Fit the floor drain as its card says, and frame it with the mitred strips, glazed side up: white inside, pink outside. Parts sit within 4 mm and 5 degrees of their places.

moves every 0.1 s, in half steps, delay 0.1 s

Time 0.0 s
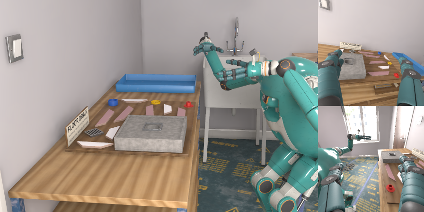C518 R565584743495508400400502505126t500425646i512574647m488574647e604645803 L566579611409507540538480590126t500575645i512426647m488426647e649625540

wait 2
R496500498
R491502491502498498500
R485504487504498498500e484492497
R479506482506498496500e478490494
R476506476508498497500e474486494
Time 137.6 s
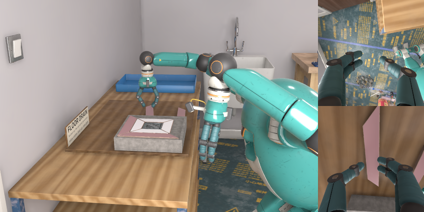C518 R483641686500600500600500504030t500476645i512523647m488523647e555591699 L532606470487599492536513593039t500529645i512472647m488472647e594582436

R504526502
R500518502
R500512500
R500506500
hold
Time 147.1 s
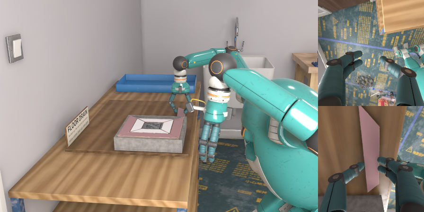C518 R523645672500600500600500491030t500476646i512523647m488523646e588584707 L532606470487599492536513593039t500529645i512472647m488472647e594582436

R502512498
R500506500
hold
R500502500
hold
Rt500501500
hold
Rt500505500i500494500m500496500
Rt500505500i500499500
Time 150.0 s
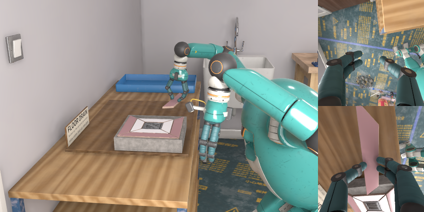C518 R516625663485599506589516458022t500482645i512521647m488520647e580583706 L532606470487599491536513593039t500529645i512472647m488472647e593582436

R452484438485568515500
R455490435481568511500e430498475
R460496435479566507500
R464498435480566503500
R470506438480566493500
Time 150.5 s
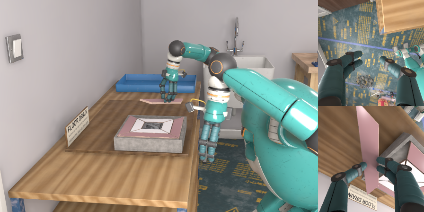C518 R503621646477597504545515412022t500482645i512521647m488521647e561583700 L532606470487599491536513593039t500529645i512472647m488472647e594582436

R474512440483562483500
R473518452487552479500
R475520462492542477500
R482520477495528482500
R489518485499516488500
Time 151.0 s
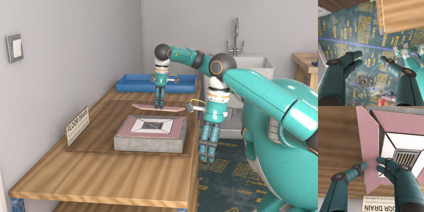C518 R496624632493600500496500400022t500482645i512521647m488521647e543586689 L532606470487599491536513593039t500529645i512472647m488472647e594582436

R494516494501508492500
R498512496500504496500
R500506498
hold
R500500500500500500500
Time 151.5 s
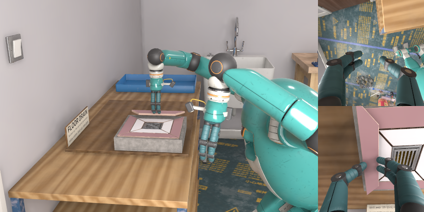C518 R494628629500600500487500401022t500482645i512521647m488521647e539587686 L532606470487599492536513593039t500529645i512472647m488472647e594582436

hold
R498500502
R494508504
R490520505e502502502
R492522505500502500500e502502502
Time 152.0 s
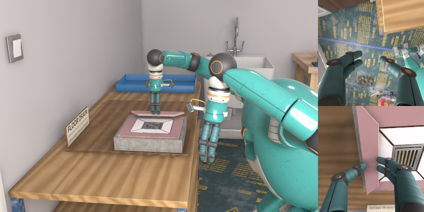C518 R493630630500600500487500401022t500482645i512521647m488521647e539588686 L532606470487599492536513593039t500529645i512472647m488472647e594582436

R498518502e500506502
R500514500e500506502
R500510500e504502504
R500506500
hold
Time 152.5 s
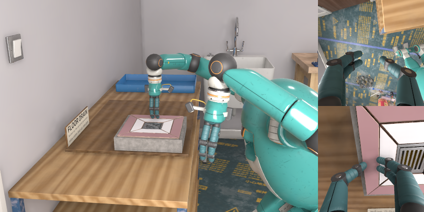C518 R493634630500600500486500401022t500482645i512521647m488521647e539589687 L532606470487599492536513593039t500529645i512472647m488472647e593583436

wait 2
Rt500513495i500489497m500489497
R500498500t500506497i500494498m500494498
Rt500498500i500500499m500500499
Rt500495500i500502500m500502500
Rt500494500i500503500m500503500
Rt500496500
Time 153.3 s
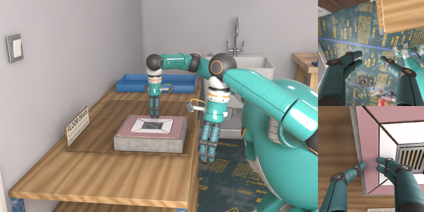C518 R493634630500600500486500401025t500479645i512521646m488521646e539589687 L532606470487599492536513593039t500529645i512472647m488472647e593583436

hold
R500498500
hold
hold
hold
R500486500
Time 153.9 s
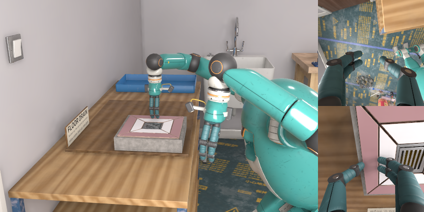C518 R493634630500600500486500401030t500476645i512523646m488523647e539588686 L532606470487599492536513593039t500529645i512472647m488472647e593583436

R504472504500500502500
R519464519501500516500
R535462541504500528500
R548450564504500524500
R555440576505500514500
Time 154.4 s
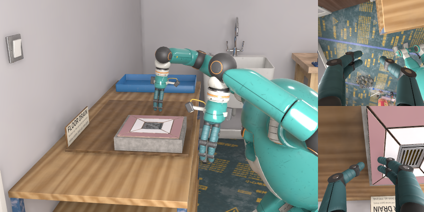C518 R498626636486599502486500401030t500476645i512523646m488523647e546586692 L532606470487599492536513593039t500529645i512472647m488472647e593583436

R558438580506500506500
R561440576506500500500
R556450562
R547462547502500496500
R534474534
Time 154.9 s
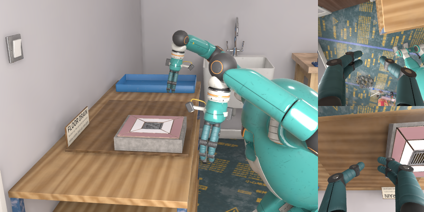C518 R513610656482598505486503401030t500476645i512523646m488523647e568582702 L532606470487599492536513593039t500529645i512472647m488472647e593583436

R523482522502500500500
R515488513
R509492509
hold
hold
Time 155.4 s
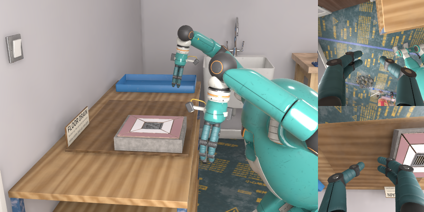C518 R518606661482598506486504401030t500476645i512523646m488523647e575582704 L532606470487599492536513593039t500529645i512472647m488472647e593583436

hold
hold
hold
hold
hold
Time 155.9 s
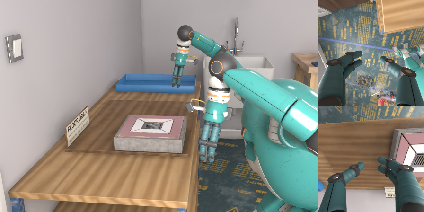C518 R518606661482598506486504401030t500476645i512523646m488523647e574582704 L532606470487599492536513593039t500529645i512472647m488472647e593583436

hold
hold
hold
hold
hold
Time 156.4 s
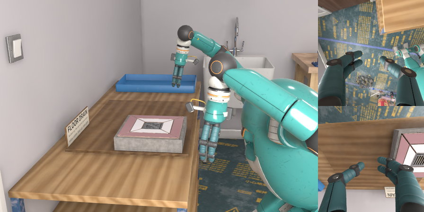C518 R518606661482598506486504401030t500476645i512523646m488523647e574582704 L532606470487599492536513593039t500529645i512472647m488472647e593583436

done
